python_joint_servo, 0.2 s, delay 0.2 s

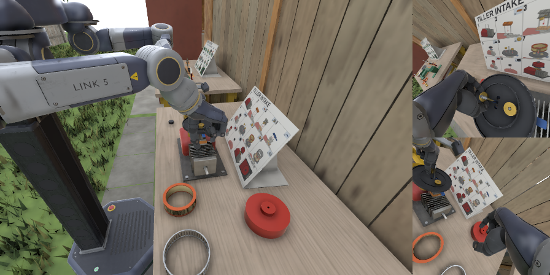R joints 81 93 -89 108 92 -53 3, 464 -291 321, 0 0 -100, 90 43 0, 22, tips 14 21 125, 16 73 125, 7 43 74, -10 41 66, -22 39 60. L joints 6 89 -106 86 61 -97 130, 502 44 223, 1 -1 -100, -67 -74 0, 12, tips 15 -28 124, 15 -66 125, 6 -44 73, -10 -40 66, -21 -39 59. Torso joints 633. Base. Camera 380 -688 606, 18 81 -56, 98 -20 1
right.servo_j([1.409, 1.627, -1.548, 1.892, 1.603, -0.930, 0.049])
right.gripper.move(0.022)
right.move_thumb(0.014, 0.021, 0.125)
right.move_index(0.016, 0.073, 0.125)
right.move_middle(0.007, 0.043, 0.074)
right.move_ring(-0.010, 0.041, 0.066)
right.move_little(-0.022, 0.039, 0.060)
left.servo_j([0.107, 1.560, -1.855, 1.493, 1.070, -1.687, 2.269])
left.gripper.move(0.012)
left.move_thumb(0.015, -0.028, 0.124)
left.move_index(0.015, -0.066, 0.125)
left.move_middle(0.006, -0.044, 0.073)
left.move_ring(-0.010, -0.040, 0.066)
left.move_little(-0.021, -0.039, 0.059)
torso.move(0.633)
base.move(0.000, 0.000, 0.000)

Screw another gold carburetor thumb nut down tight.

right.servo_j([1.408, 1.628, -1.548, 1.894, 1.602, -0.930, 0.052])
right.move_index(0.015, 0.073, 0.125)
left.servo_j([0.217, 1.602, -1.904, 1.650, 0.959, -1.486, 2.026])
left.gripper.move(0.000)
left.move_thumb(0.016, -0.040, 0.121)
left.move_index(0.017, -0.053, 0.122)
left.move_middle(0.006, -0.044, 0.071)
left.move_ring(-0.010, -0.040, 0.064)
left.move_little(-0.021, -0.039, 0.057)
